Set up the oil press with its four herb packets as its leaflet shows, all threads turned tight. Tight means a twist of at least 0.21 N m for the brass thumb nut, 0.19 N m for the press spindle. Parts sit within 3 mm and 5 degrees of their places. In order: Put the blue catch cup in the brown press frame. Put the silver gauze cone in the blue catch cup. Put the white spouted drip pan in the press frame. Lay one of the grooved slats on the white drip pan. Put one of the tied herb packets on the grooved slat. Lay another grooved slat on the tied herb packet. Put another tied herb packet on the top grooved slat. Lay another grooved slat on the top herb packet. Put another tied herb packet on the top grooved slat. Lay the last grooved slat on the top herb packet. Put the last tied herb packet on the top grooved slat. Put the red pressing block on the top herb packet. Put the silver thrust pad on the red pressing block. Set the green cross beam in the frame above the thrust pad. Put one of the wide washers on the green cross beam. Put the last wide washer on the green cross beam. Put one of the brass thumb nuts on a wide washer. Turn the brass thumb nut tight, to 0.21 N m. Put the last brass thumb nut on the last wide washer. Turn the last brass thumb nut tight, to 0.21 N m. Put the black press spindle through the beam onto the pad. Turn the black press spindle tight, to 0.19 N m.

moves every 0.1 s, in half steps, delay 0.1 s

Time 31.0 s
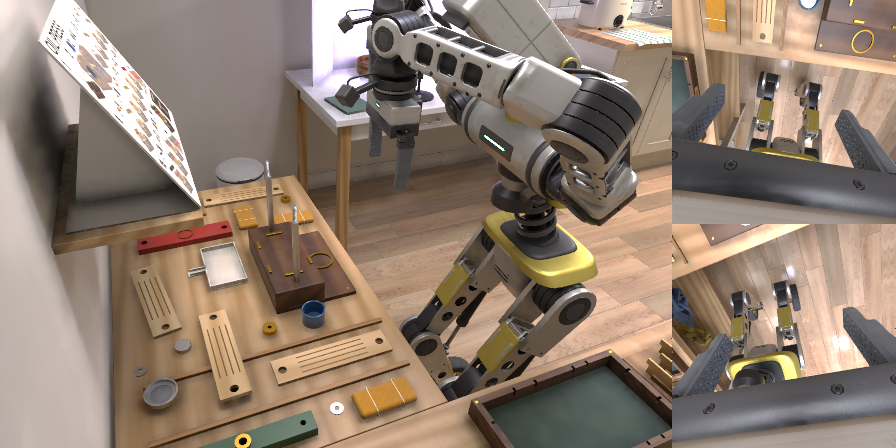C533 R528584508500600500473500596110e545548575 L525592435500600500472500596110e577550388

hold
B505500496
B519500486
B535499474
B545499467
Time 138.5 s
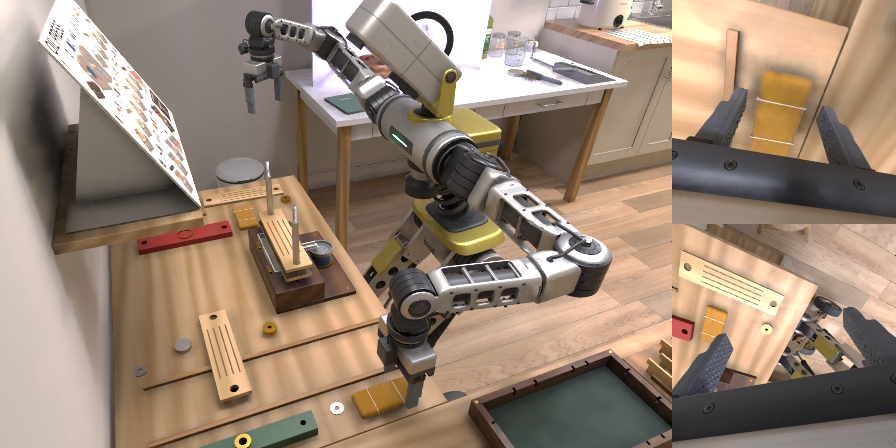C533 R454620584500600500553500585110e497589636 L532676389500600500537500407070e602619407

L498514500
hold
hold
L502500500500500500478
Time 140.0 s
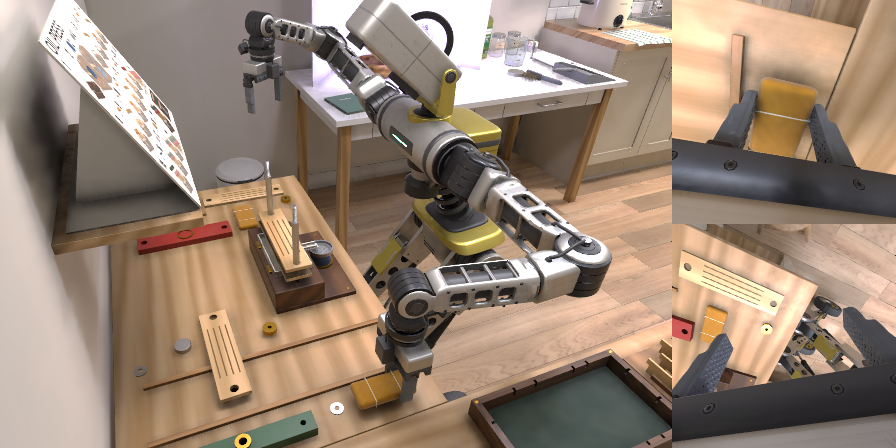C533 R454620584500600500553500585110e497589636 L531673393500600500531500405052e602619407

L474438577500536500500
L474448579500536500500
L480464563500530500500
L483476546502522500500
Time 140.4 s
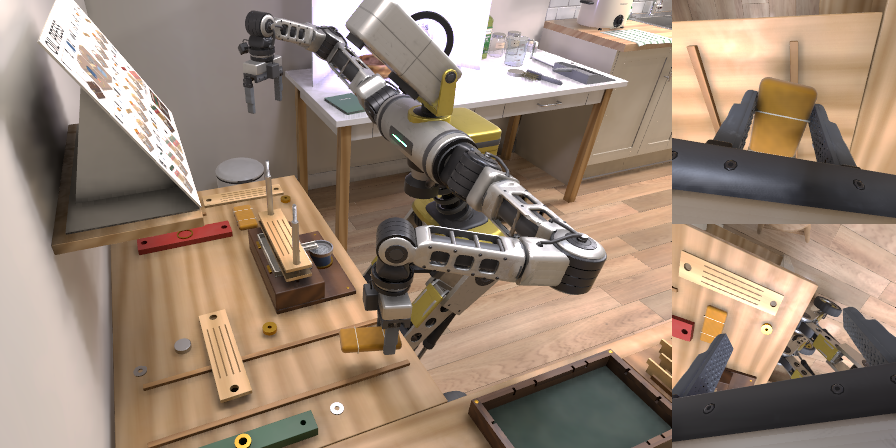C533 R454620584500600500553500585110e497589636 L526662409500600499505499400052e597616405

L485478542502520500500
L483476548500524500500
L476468565500534500500
L468460581500544500500
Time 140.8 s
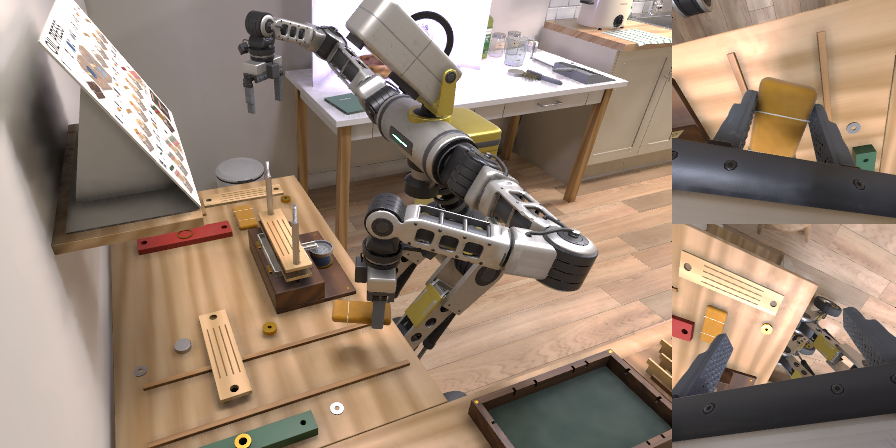C533 R454620584500600500553500585110e497589636 L522656420500600500486500401052e591613404

L464454591500552500500e436452496
L462454593502554500500
L462456589502556500500
L464462581502554500500
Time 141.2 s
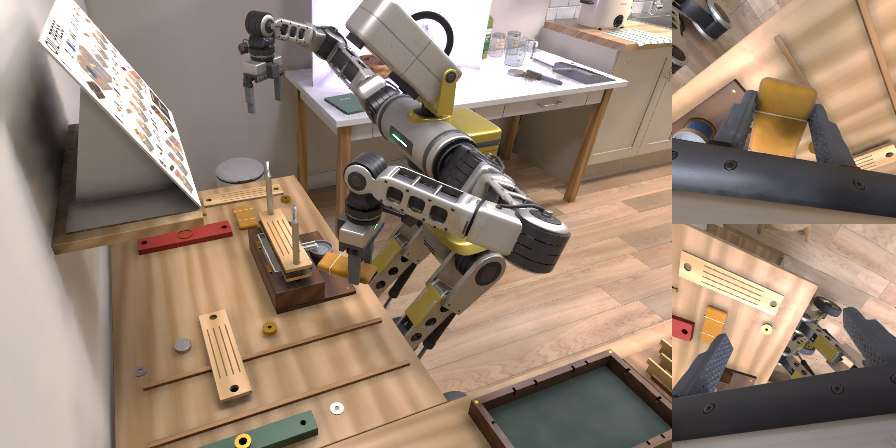C533 R454620584500600500553500585110e497589636 L514646439500600499448500415052e575603404

L472472563502542500500
L479480545500532502500
L477482539500530502500
L471480545500536500500
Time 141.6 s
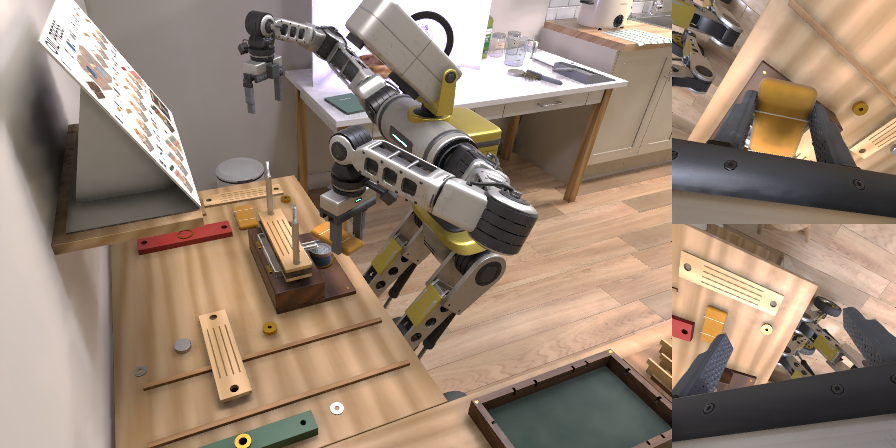C533 R454620584500600500553500585110e497589636 L508641451500600500426499433052e564597406

L454476557500544500500e433466528
L436476564500548500500e419464538
L427486554502538500500
L431498536502524500500
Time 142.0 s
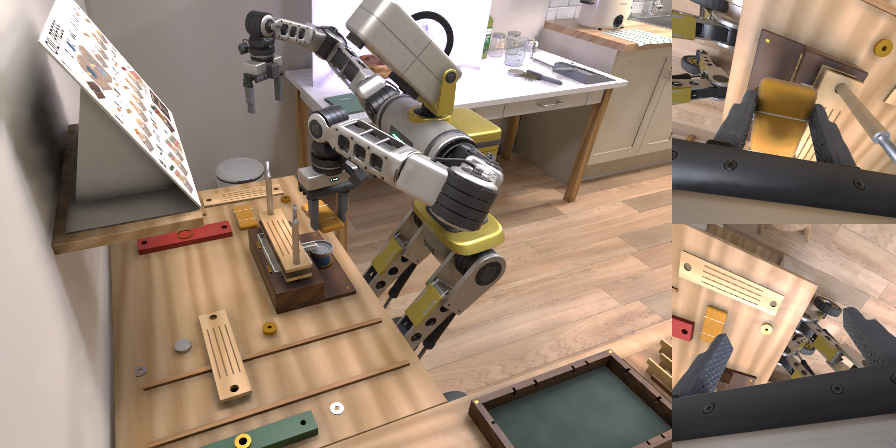C533 R454620584500600500553500585110e497589636 L496637463501600500409500459052e547591414

L446504515
L458508505500502502500
L450518503500500502500
L440528506
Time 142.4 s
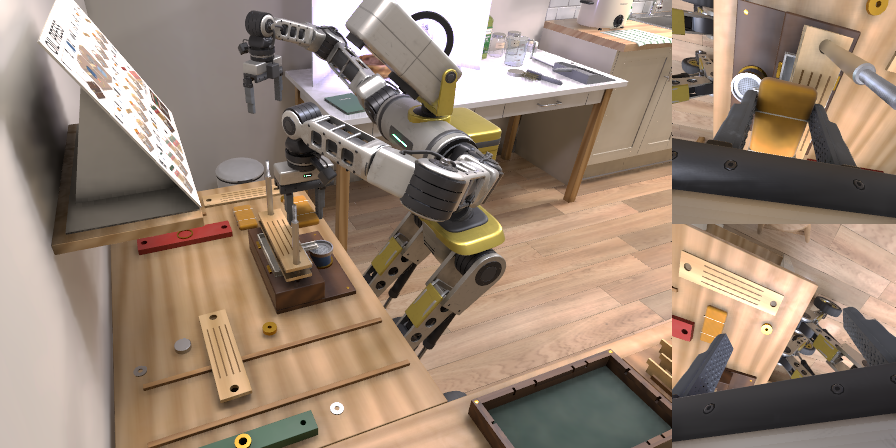C533 R454620584500600500553500585110e497589636 L485639466500600500407500464052e539591418

L450534505
L472534501
L490522500
L496508500
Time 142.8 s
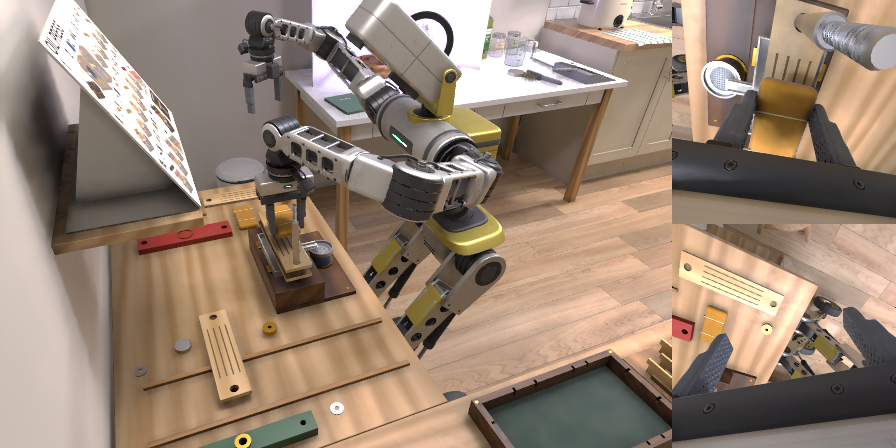C533 R454620584500600500553500585110e497589636 L477645466500600500407500463052e533594421

hold
hold
L502510500
L502522500
L500528498
